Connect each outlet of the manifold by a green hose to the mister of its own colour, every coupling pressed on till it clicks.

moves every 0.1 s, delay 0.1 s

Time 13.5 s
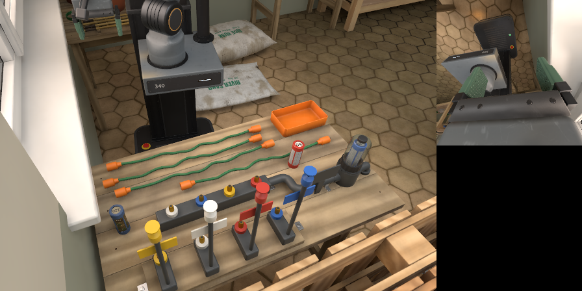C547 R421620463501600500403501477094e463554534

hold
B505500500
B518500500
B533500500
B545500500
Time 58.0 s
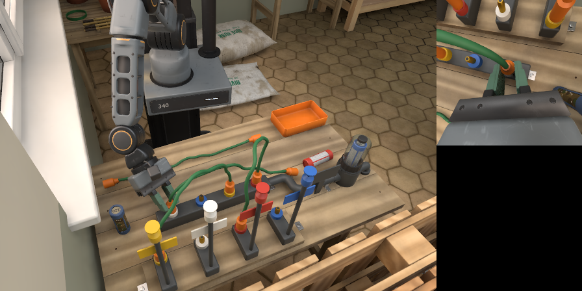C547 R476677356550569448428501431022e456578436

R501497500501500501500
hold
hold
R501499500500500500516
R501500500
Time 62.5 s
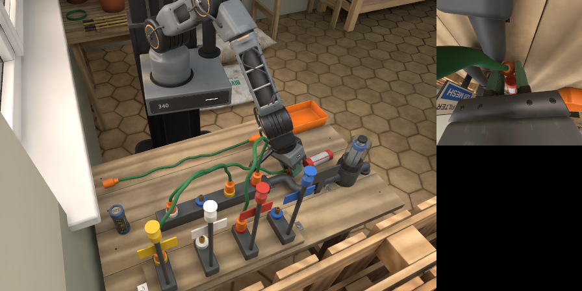C547 R561689396538592497446525580022e503584444

hold
R493488502498497500500
R483475503494494501500
R467471501490490501500
R454474498487486502500
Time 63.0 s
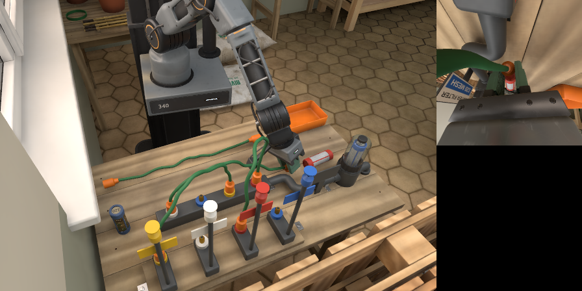C547 R558684397538592494442529577022e499579447

R446476495485483502500
R443478493484482503500
R444481487482479506500
R446483480480475508500
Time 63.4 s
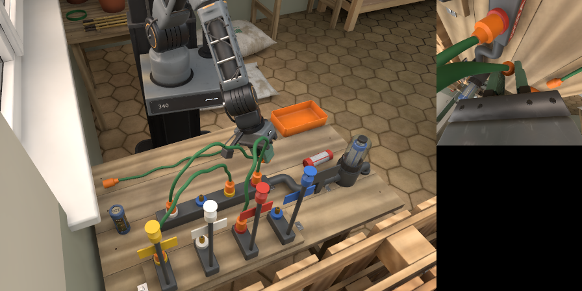C547 R536673395539591483426542553022e485567454

R446488475480476509500
R445492473481478510500
R446495469482480510500
R450495464483482510500
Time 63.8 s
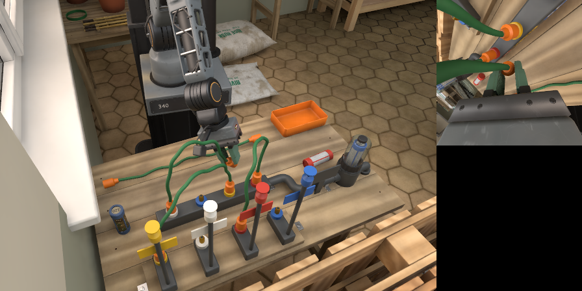C547 R512667384537588470409541510022e474563456

R460495454483482510500
R472495446482483510500
R486496441482484510500
R497495440483485510500
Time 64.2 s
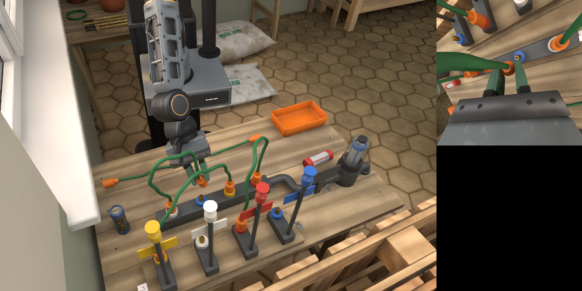C547 R495665365535583457407526475022e468567448

R504496444485487508500
R508499451487489507500
R508504464490492505500
R507508477493494503500
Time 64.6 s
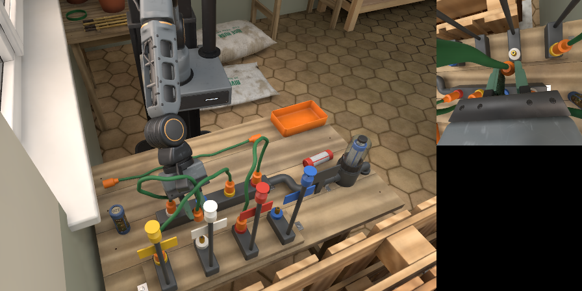C547 R495664341534577446412506453022e469577436

R504510488496497502500
R502510496
R501506500
R500503501
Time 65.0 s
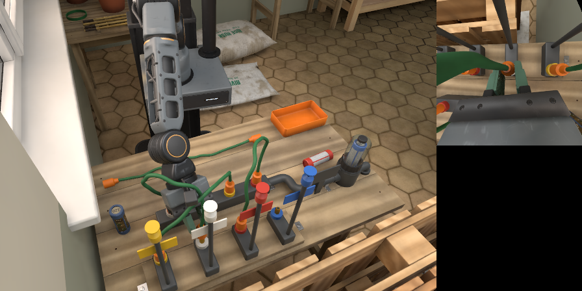C547 R497668334535574443415500448022e470582432

R500501500
hold
hold
R500503500
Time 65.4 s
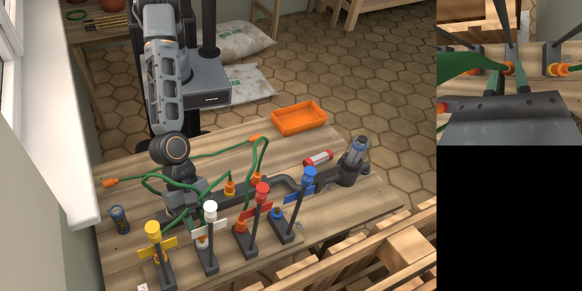C547 R497669335535574443415500448022e470582432

R501507500499500499500
R501511500
R500513500
R500516500
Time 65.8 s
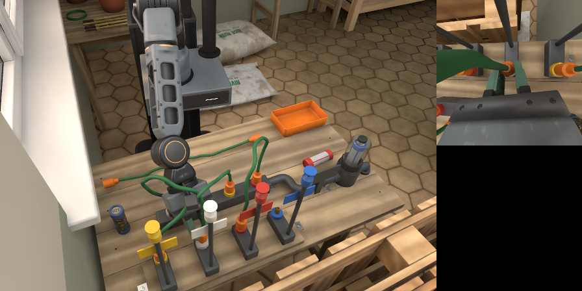C547 R497672335535573442415500448022e470584431

R501519500501500501500
R501522500502500501500
R501528500504500502500
R501525500
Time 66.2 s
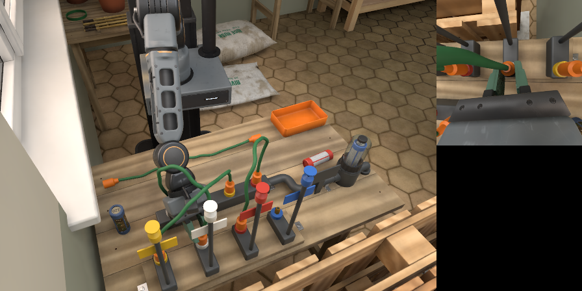C547 R497676335535573441414500448022e471586429

R501524500504500502500
R501515500503500502500
R501506500502500501500
R501501500
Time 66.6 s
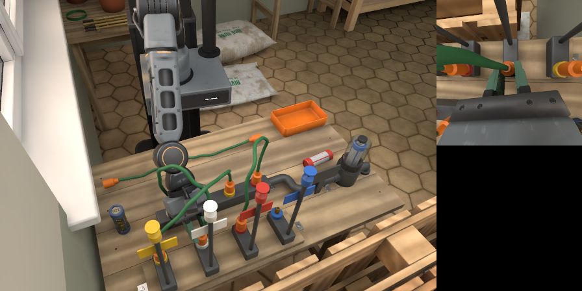C547 R497676335536573441414500448022e470586429

R501497500
R501496500
hold
hold
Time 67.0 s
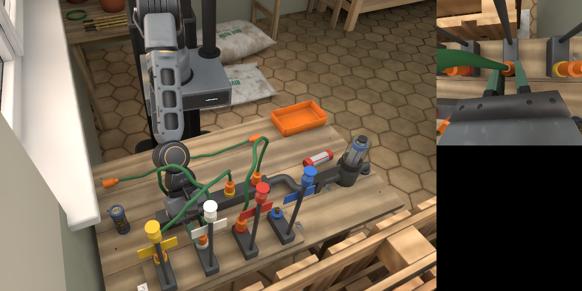C547 R497675335535574443414500448022e471586429

R501499500499500500516
R501501500
hold
R500501500
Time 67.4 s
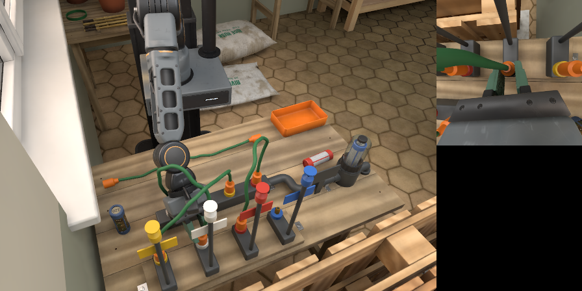C547 R497676335535574442414499448027e471586429

R499499501
R498497503
R495489509500499500500
R493482517501497502500
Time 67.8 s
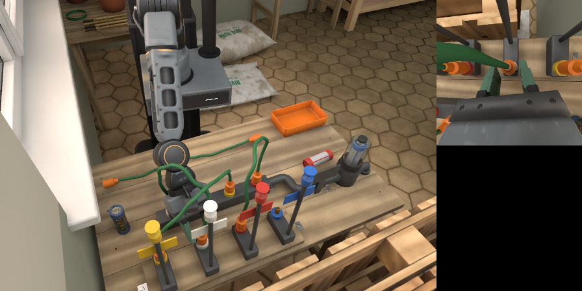C547 R497675336535574442415500448038e471585430

R499482530503491510500
R507488542505485517500
R509491550507481522500
R503494554507480525500
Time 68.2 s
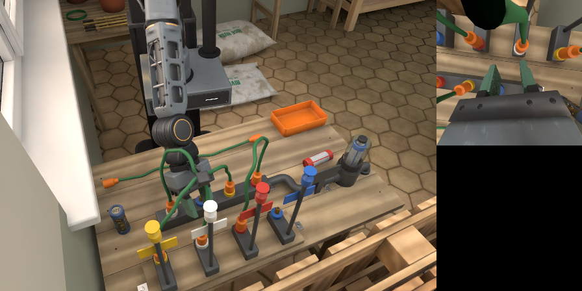C547 R497668351530582451426488434038e470575438

R486498553507480527500
R468501548508481528500
R452504538508484527500
R443507528507486526500
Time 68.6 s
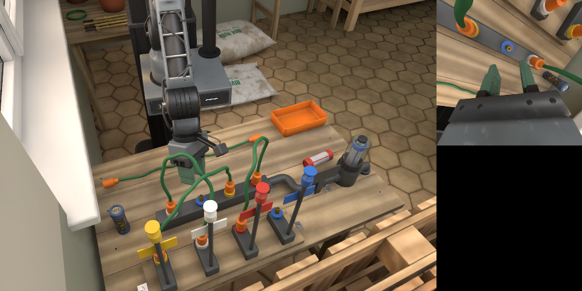C547 R488667372506594466457472414038e471565451

R441508519506487526500
R444507513506488527500
R456505508506488530500
R465503506506488533500
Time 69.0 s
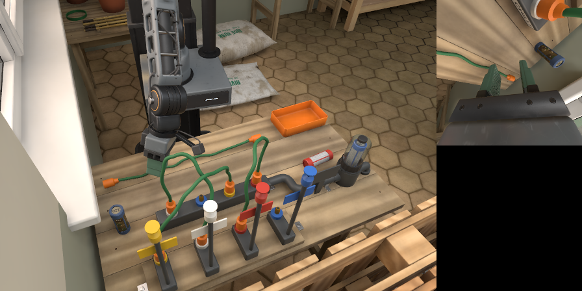C547 R463670380475593472486468406038e468563453

R459503507505488532500
R449505508504489529500
R445506509503492524500
R447507509503493520500
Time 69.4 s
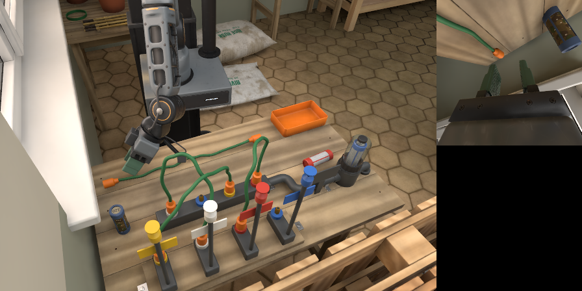C547 R444671383441576470516475405038e468566449

R455508508502494516500
R466510505501495512500
R482512501501498507500
R494513499500500503500
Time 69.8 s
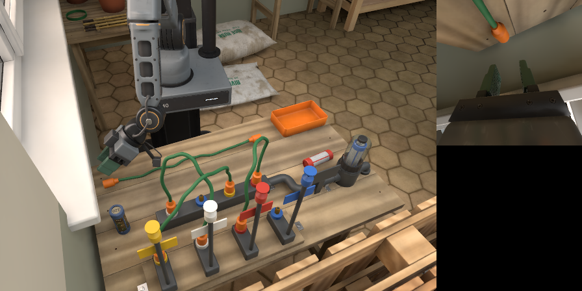C547 R426675385429563467529482406038e462569444

R500508499500500501500
hold
hold
hold
R501514499500500499500
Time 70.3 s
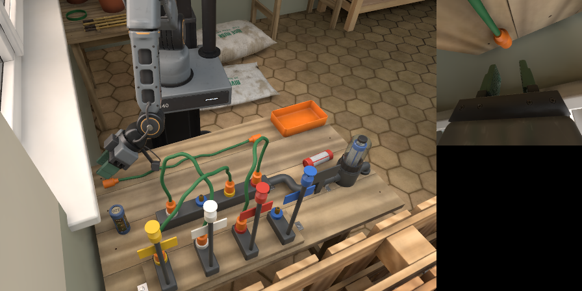C547 R426678385428562467529483406038e462572441

R502527498500501498500
R502527497
R502519498500500500462
R501510499
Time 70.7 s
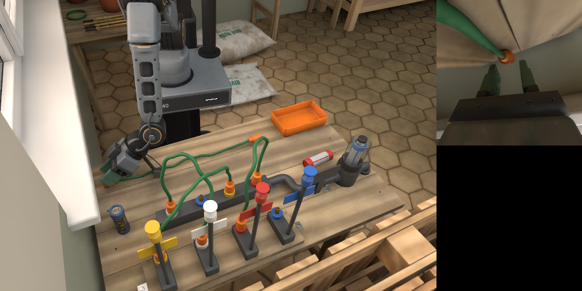C547 R426686384429563468527482405038e462578435

hold
hold
R500500500
hold
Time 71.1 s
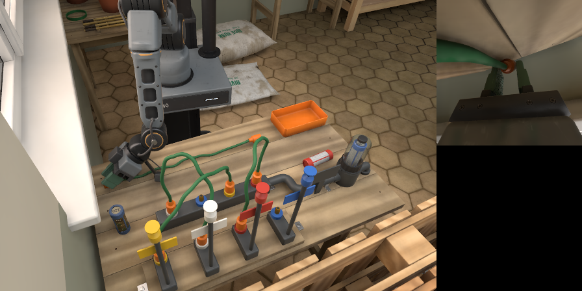C547 R427689384429562467528482406024e462580433

hold
hold
hold
R504488500500499494500
R511476499499498487500
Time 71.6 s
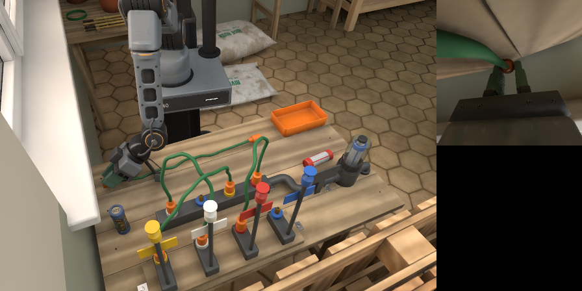C547 R427689384430563467528482406022e462580433

R524470494497498479500
R537471488497498472500
R539473486497499471500
R534477488497500474500
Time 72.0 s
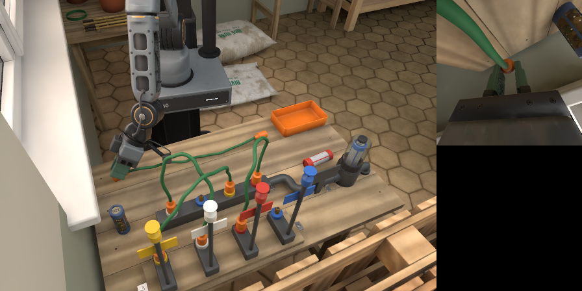C547 R439676381456582463522470407022e462568447

R528482490498500478500
R523485491499501480500
R519487492499502481500
R517490493500502482500
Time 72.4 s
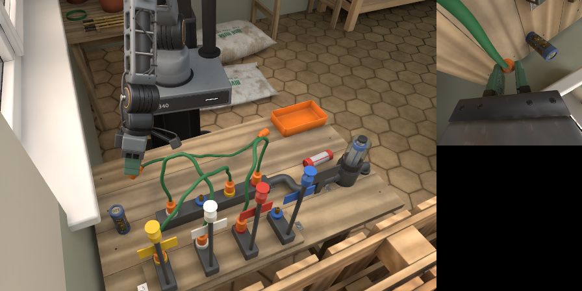C547 R452668377487591462508462408022e461562455

R517490494501502481500
R517491494501503479500
R522490492503506475500
R531488490505509470500
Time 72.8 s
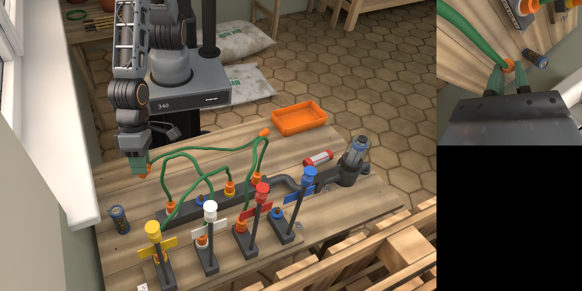C547 R458664374510593463494464407022e459562456

R543487487507512468500
R554489485509513469500
R557497485510514473500
R553509486510514479500
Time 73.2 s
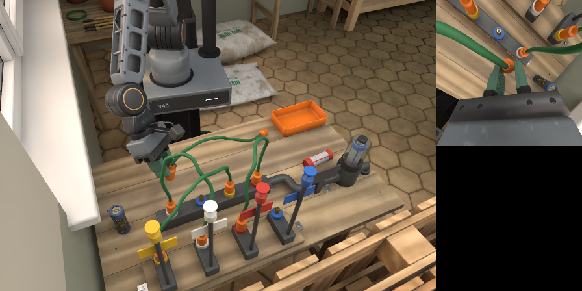C547 R478659368544584469464485408022e459564452

R540518489508512487500
R525522492505508493500
R512520496502505497500
R504517500
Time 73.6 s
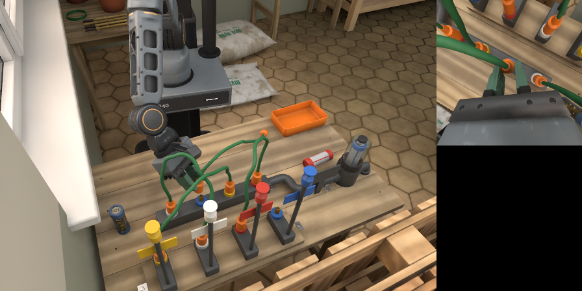C547 R493667364553579470449501414022e464570443

R501510501
R500504501
hold
hold
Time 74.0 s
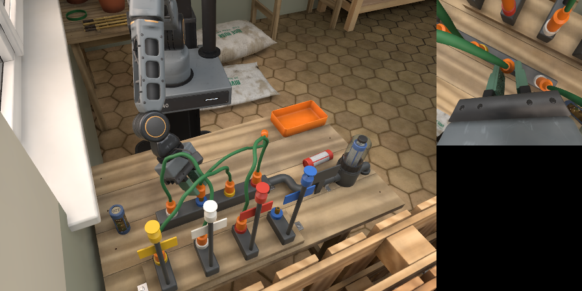C547 R494670364553579469448501414022e464572441

hold
hold
R500500500
R501503500500500499500
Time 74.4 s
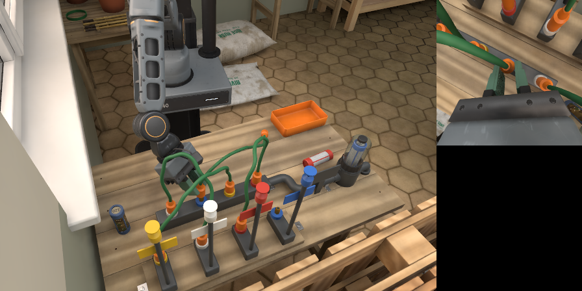C547 R494670364553579469448501414022e464572441

R502507500
R501511500
R501514500
R500516500501500500500
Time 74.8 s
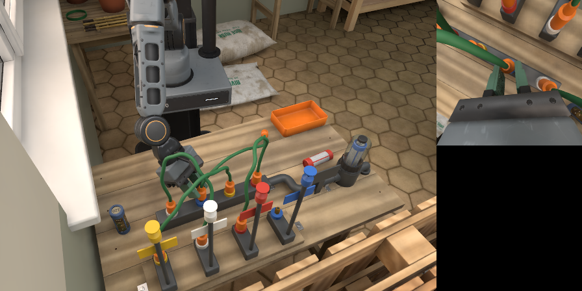C547 R494674364553579469448502414022e464574439

R500518500
R501521500502500502500
R500523500
R500523500
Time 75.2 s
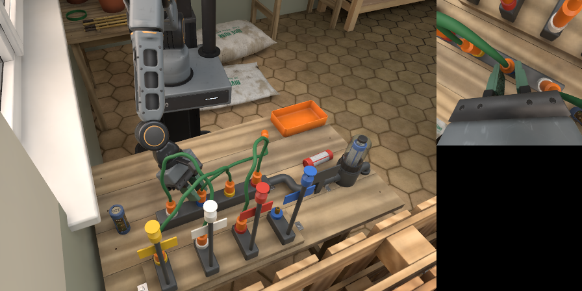C547 R494677364555577469449502414022e464576436

R501519500
R501512500
R501505500502501503500
R501501500
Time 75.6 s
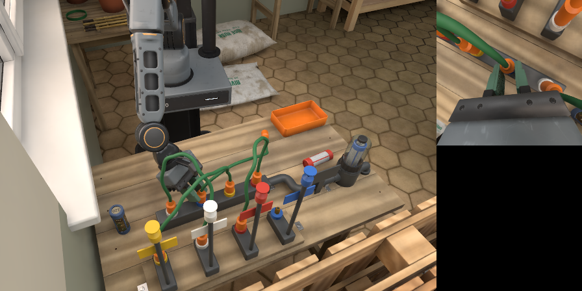C547 R494677364555578469449502414022e464576437

R500497500501501501500
R500496500
hold
hold
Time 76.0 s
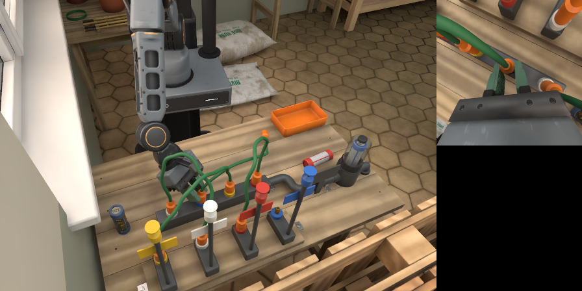C547 R494677364554579470448502414022e464576437

R500499500500500500516
R500500500
R500501500
hold
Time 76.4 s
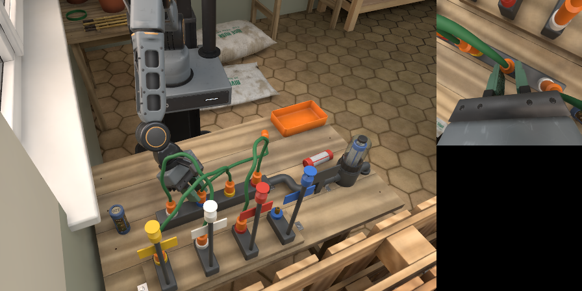C547 R494677364554579470448502414022e465576437

R499499500
R498497502
R491487507501501500500
R486478515503503501500
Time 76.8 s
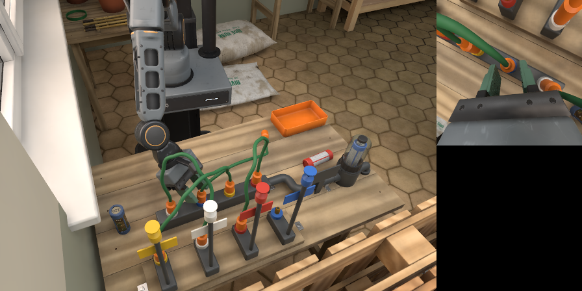C547 R493676365554579470448503414038e464575438

R493476532511510503500
R507480548520516506500
R523489553523517507500
R535498552523517507500
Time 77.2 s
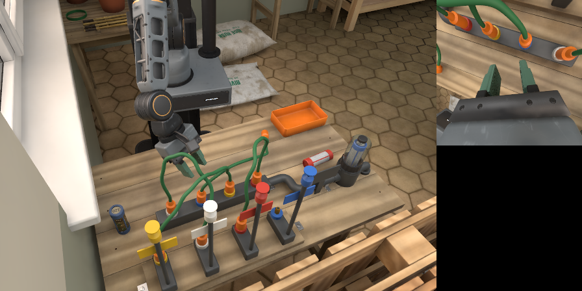C547 R493666381544587478434515426038e465565450

R542505549524518508500
R545507546525518509500
R545507545526520512500
R545507545526521514500
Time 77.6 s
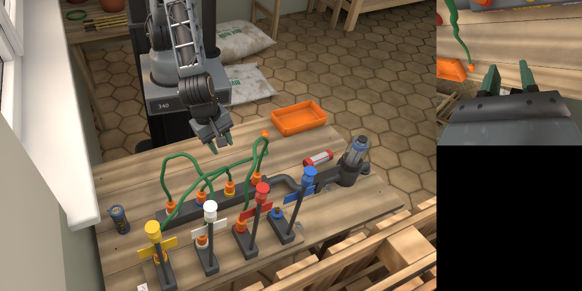C547 R510668402529596502415526455038e473561458

R546507546524520514500
R547508545520518514500
R546509543517516513500
R543510540515515511500
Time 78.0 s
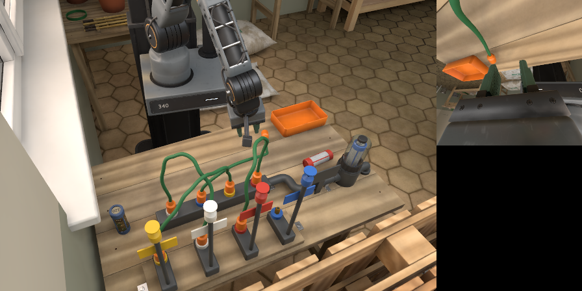C547 R530671421511596527402514489038e486565458

R536511533513512509500
R529512526511510508500
R517513515507506505500
R506513506
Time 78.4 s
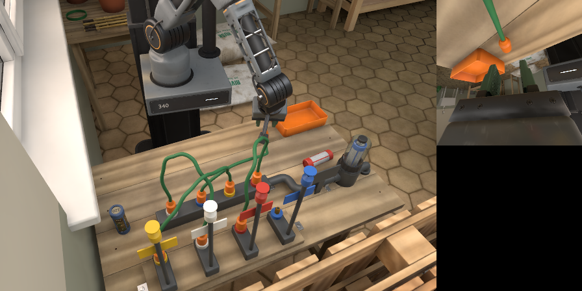C547 R544675435503591542400500507038e497571457

R501509501
hold
hold
hold
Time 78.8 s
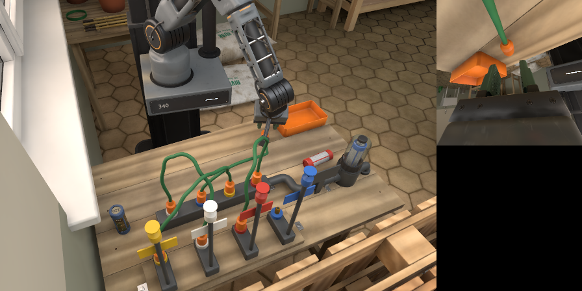C547 R544678435503590543400500508038e500573455

R500514500500501500500
R499527500
R499527500
R500518500500501499462
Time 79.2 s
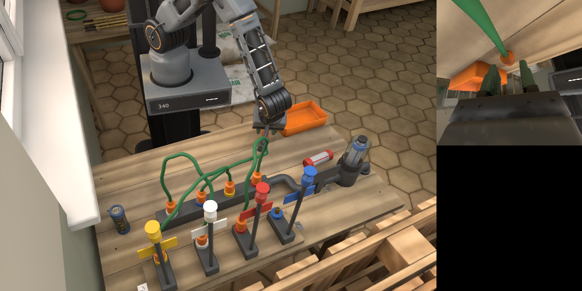C547 R544686435503590543400500509038e502576453

R500509500
R500504500500500500500
hold
hold
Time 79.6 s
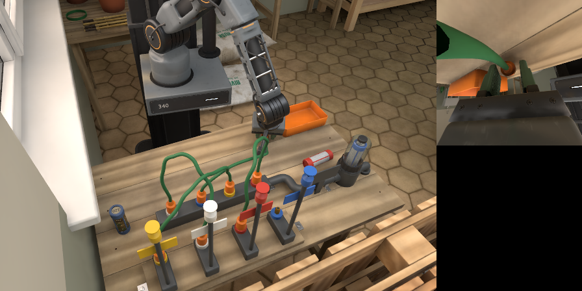C547 R544690435504590543400500509029e504579451

hold
hold
hold
hold
R501486496497501501500
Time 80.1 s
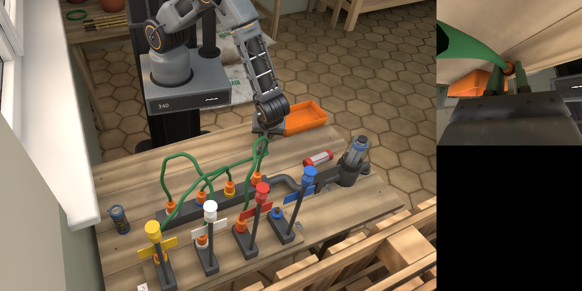C547 R544690435504590543400500509023e504579451

R502472488492501503500
R505468471484502506500
R509472454477504508500
R513478444473505509500
